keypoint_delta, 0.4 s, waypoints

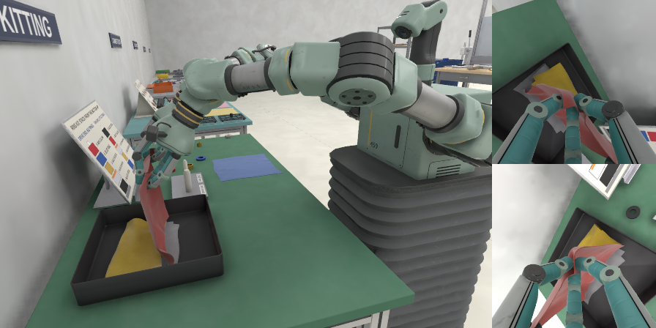R -259 249 729, -61 78 -14, 76 63 17, 2, tips 0 -10 148, 8 5 149, -7 5 149. L -223 249 568, -61 78 -13, -76 -62 -17, 0, tips 0 8 147, 6 -5 148, -4 -5 148. Base. Camera 481, -2 37 93, 100 5 0

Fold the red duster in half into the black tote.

R483526497479479495501503500t500521488i475485481m526485481 L483526496479479495503504500t500481489i478515483m521515483 B501501500
